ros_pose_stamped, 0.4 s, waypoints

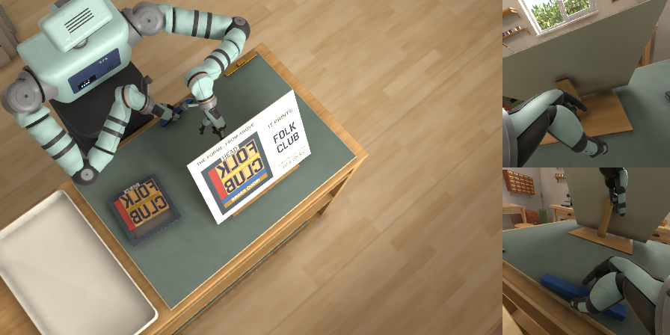R 300 164 34, -7 58 -81, 99 12 0, 17, tips 13 19 105, 13 60 105, 5 36 63. L 498 173 151, 14 -40 -90, -94 -35 0, 41, tips 12 -3 104, 12 -77 105, 5 -36 62. Base. Camera 1060 -242 1814, -23 25 -94, 64 77 6
right_pose: {position: {x: 0.3000, y: 0.1644, z: 0.0336}, orientation: {x: -0.630, y: -0.712, z: -0.205, w: 0.230}}
right_gripper: {position: 0.0165}
right_thumb: {thumb_x: 0.0128, thumb_y: 0.0192, thumb_z: 0.1047}
right_index: {index_x: 0.0128, index_y: 0.0603, index_z: 0.1052}
right_middle: {middle_x: 0.0051, middle_y: 0.0364, middle_z: 0.0627}
left_pose: {position: {x: 0.4985, y: 0.1725, z: 0.1514}, orientation: {x: 0.802, y: -0.557, z: 0.178, w: 0.126}}
left_gripper: {position: 0.0411}
left_thumb: {thumb_x: 0.0122, thumb_y: -0.0027, thumb_z: 0.1045}
left_index: {index_x: 0.0122, index_y: -0.0766, index_z: 0.1055}
left_middle: {middle_x: 0.0053, middle_y: -0.0363, middle_z: 0.0622}
base: {forward: 0.0000, left: 0.0000, turn_left: 0.000}

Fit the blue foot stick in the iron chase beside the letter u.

right_pose: {position: {x: 0.2998, y: 0.1646, z: 0.0291}, orientation: {x: -0.631, y: -0.712, z: -0.205, w: 0.230}}
right_gripper: {position: 0.0037}
right_thumb: {thumb_x: 0.0129, thumb_y: 0.0284, thumb_z: 0.1047}
right_index: {index_x: 0.0128, index_y: 0.0502, index_z: 0.1060}
right_middle: {middle_x: 0.0050, middle_y: 0.0364, middle_z: 0.0629}
left_pose: {position: {x: 0.4985, y: 0.1726, z: 0.1514}, orientation: {x: 0.802, y: -0.557, z: 0.178, w: 0.126}}
left_gripper: {position: 0.0414}
left_thumb: {thumb_x: 0.0122, thumb_y: -0.0024, thumb_z: 0.1045}
left_index: {index_x: 0.0123, index_y: -0.0768, index_z: 0.1055}
left_middle: {middle_x: 0.0053, middle_y: -0.0362, middle_z: 0.0616}
